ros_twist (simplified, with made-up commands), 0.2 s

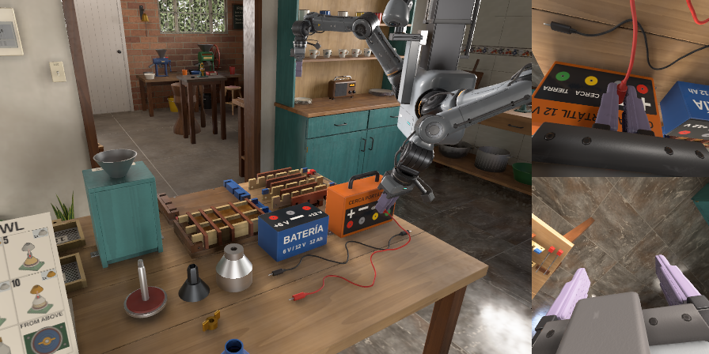R 540 -377 415, 0 0 -100, 0 -100 0, 94. L 249 499 127, 25 -31 -92, 80 60 1, 12. Base. Camera 507 1533 638, 9 -92 -38, -99 -11 1

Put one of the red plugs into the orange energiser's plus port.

right_twist: {linear: {x: 0.000, y: 0.000, z: 0.000}, angular: {x: 0.00, y: 0.00, z: 0.00}}
right_gripper: {position: 0.094}
left_twist: {linear: {x: 0.002, y: 0.000, z: -0.005}, angular: {x: 0.00, y: 0.00, z: 0.00}}
left_gripper: {position: 0.000}
cmd_vel: {linear: {x: 0.000, y: 0.000}, angular: {z: 0.00}}
